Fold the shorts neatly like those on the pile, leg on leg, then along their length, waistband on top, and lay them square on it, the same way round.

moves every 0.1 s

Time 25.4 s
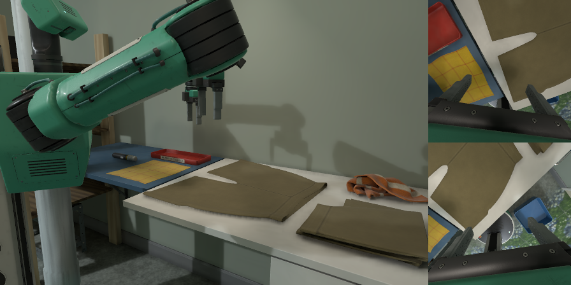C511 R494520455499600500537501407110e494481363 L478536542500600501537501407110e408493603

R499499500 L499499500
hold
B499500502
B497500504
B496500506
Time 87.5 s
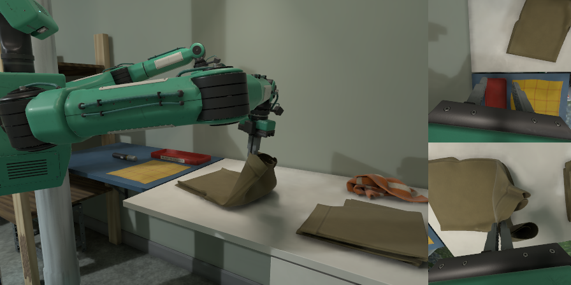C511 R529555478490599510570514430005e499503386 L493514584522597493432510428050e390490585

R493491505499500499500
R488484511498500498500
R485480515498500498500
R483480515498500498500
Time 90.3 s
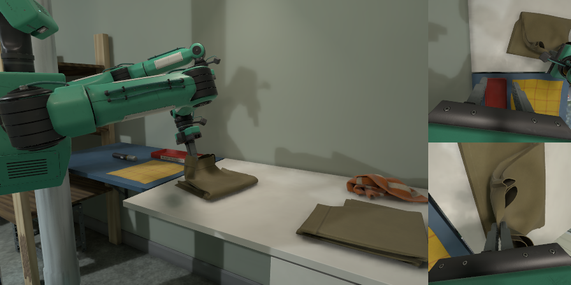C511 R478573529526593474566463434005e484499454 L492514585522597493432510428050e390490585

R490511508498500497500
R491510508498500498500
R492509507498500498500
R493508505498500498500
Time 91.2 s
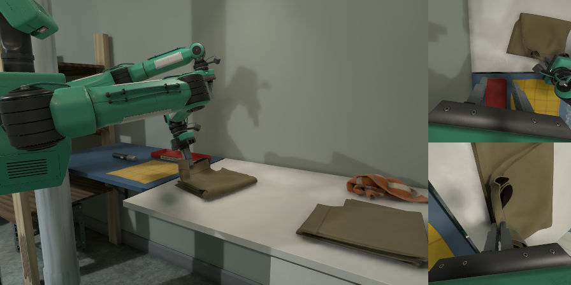C511 R473578533530591470564458436005e479503462 L492514585522597493432510428050e390490585

hold
R500499498
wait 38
R499499499
R496502502499500499500
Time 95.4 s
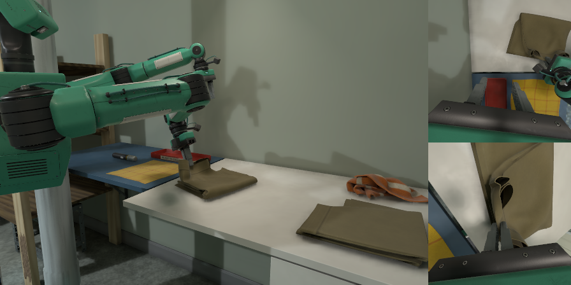C511 R473579533530591470564458436005e479503462 L492514585522597493432510428050e390490585

R493506505498500498500e490505513
R491508507498500498500e487505517
R491509508498500497500
R491509508497499497500
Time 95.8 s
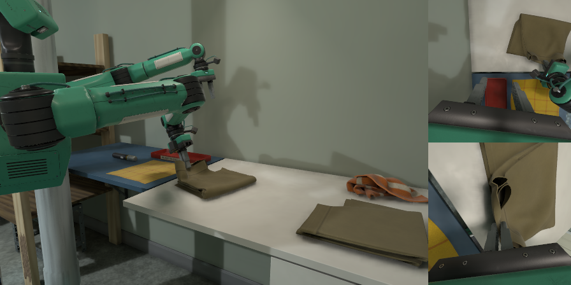C511 R470582536533588467563453437005e474505468 L492514585522597493432510428050e390490585

R491509507497499497500
R492509506497500497500
R493508505497500496490
R494506504498500496500
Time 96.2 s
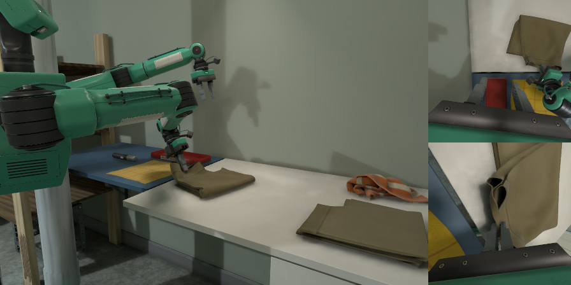C511 R467587539537585463561447440005e469509475 L492514585522597493432510428050e390490585

R495505503498500497500
R496504502498500498500
R497503502498500498500
hold
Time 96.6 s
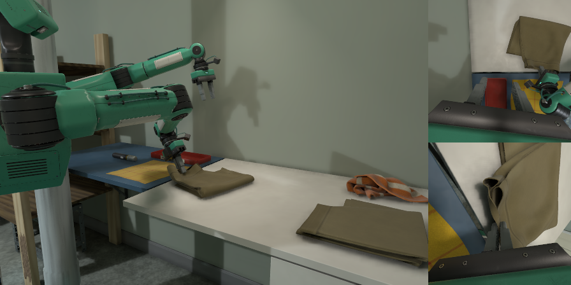C511 R465589541541582460558443442005e465511478 L492514585522597493432510428050e390490585

R499500499
hold
hold
hold
R499499500500500500510
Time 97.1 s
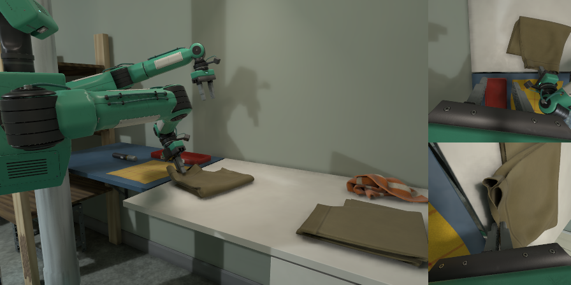C511 R465589541541582460558443442007e464511478 L492514585522597493432510428050e390490585

R498498501500500500513
R497498501
R496498501500500500508
R496497502
